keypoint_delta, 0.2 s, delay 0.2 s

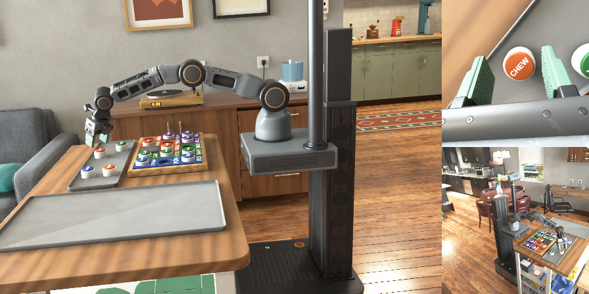R -515 418 1574, -35 91 24, 56 0 83, 58. Base. Camera 1291, -2 29 96, 100 7 0

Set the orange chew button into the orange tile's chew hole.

R500526500501500499501500499 B500500500
